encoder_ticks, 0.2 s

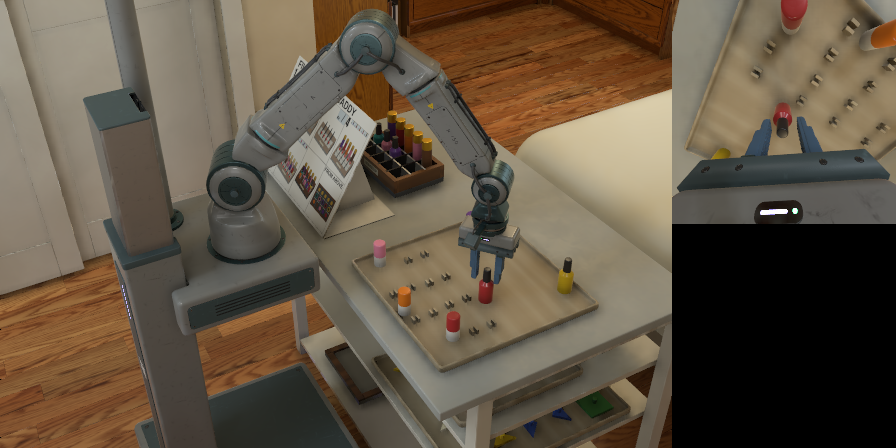R joints 27 39 -11 107 14 35 -84, 482 -286 73, 0 0 -100, -61 79 0, 36. Torso joints 488. Camera -311 -1345 1161, 33 74 -59, 90 -44 -5
2350,2486,1919,3262,2202,2452,1090,36,488

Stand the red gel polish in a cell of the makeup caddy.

2348,2486,1918,3262,2201,2453,1092,0,487
